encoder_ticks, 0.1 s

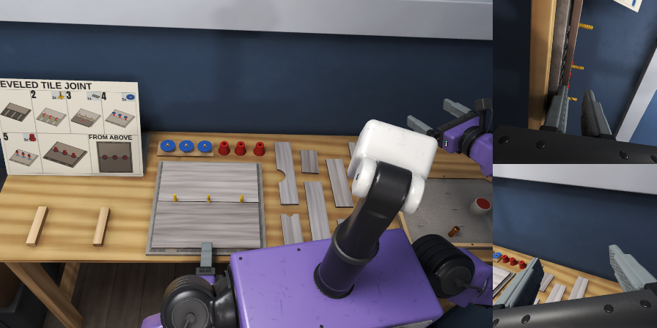R joints 147 122 77 144 61 76 -16, 414 -375 393, 94 16 -29, 22 -95 21, 94. L joints 125 134 -23 135 84 -51 44, 320 188 35, 99 -16 0, 0 0 100, 22. Torso joints 731. Base. Camera -183 236 1048, 60 -16 -78, -19 -98 6
3725,3437,2922,3683,2741,2914,1860,94,3471,3573,1791,3587,3001,1472,2554,22,731,0,0,2048

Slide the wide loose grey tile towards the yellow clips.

3725,3436,2920,3682,2740,2913,1861,94,3454,3563,1803,3602,3004,1468,2556,22,731,0,0,2048
